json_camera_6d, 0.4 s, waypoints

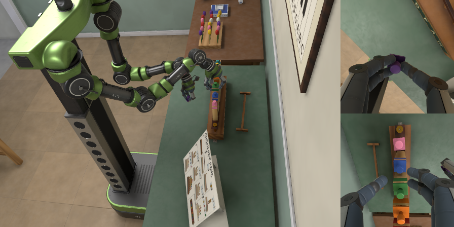R 249 -146 1594, 20 63 75, -97 4 23, 34, tips 0 -26 145, 12 25 147, -12 25 147. L 111 -96 1751, 7 59 81, 60 62 -51, 7, tips 0 13 144, 12 -11 146, -12 -12 145. Base. Camera 1481, -14 -64 -76
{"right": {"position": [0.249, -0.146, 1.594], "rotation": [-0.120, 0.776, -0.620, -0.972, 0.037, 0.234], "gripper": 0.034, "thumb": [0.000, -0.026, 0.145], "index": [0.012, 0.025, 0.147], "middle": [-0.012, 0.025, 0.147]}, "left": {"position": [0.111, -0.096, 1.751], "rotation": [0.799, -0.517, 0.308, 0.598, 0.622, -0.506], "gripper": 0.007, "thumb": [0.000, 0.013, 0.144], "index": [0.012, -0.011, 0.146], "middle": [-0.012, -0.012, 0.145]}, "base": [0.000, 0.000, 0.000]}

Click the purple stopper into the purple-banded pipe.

{"right": {"position": [0.249, -0.146, 1.594], "rotation": [-0.120, 0.776, -0.620, -0.972, 0.037, 0.234], "gripper": 0.035, "thumb": [0.000, -0.026, 0.145], "index": [0.012, 0.025, 0.147], "middle": [-0.012, 0.025, 0.147]}, "left": {"position": [0.175, -0.256, 1.782], "rotation": [0.539, -0.713, 0.448, 0.837, 0.392, -0.382], "gripper": 0.000, "thumb": [0.000, 0.006, 0.141], "index": [0.012, -0.005, 0.143], "middle": [-0.012, -0.006, 0.143]}, "base": [0.000, 0.000, 0.000]}
